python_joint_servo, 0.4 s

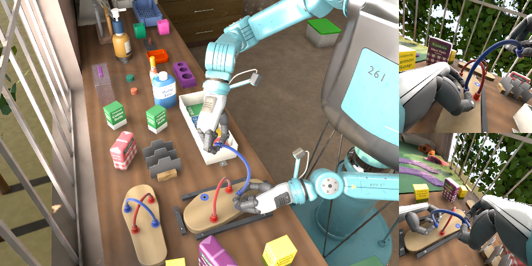R joints 39 46 -34 115 56 -67 29, 496 -176 155, -10 28 -95, 94 34 0, 2, tips 17 34 106, 18 57 108, 7 45 62. L joints 11 -3 -40 84 -44 -19 113, 486 -104 38, 36 -82 -45, -93 -36 -10, 5, tips 18 -32 106, 18 -60 108, 7 -44 75. Torso joints 254. Base. Camera 824 225 707, -40 -60 -69, -83 56 0
right.servo_j([0.689, 0.810, -0.597, 2.004, 0.971, -1.176, 0.510])
right.gripper.move(0.002)
right.move_thumb(0.017, 0.034, 0.106)
right.move_index(0.018, 0.057, 0.108)
right.move_middle(0.007, 0.045, 0.062)
left.servo_j([0.189, -0.055, -0.706, 1.464, -0.766, -0.333, 1.973])
left.gripper.move(0.005)
left.move_thumb(0.018, -0.032, 0.106)
left.move_index(0.018, -0.060, 0.108)
left.move_middle(0.007, -0.044, 0.075)
torso.move(0.254)
base.move(0.000, 0.000, 0.000)

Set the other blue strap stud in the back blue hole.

right.servo_j([0.664, 0.799, -0.589, 1.979, 0.969, -1.137, 0.518])
right.gripper.move(0.000)
right.move_thumb(0.018, 0.040, 0.103)
right.move_index(0.020, 0.048, 0.103)
right.move_middle(0.007, 0.045, 0.063)
left.servo_j([0.208, -0.031, -0.743, 1.481, -0.757, -0.377, 1.993])
left.gripper.move(0.000)
left.move_thumb(0.019, -0.041, 0.102)
left.move_index(0.020, -0.049, 0.102)
left.move_middle(0.007, -0.044, 0.072)
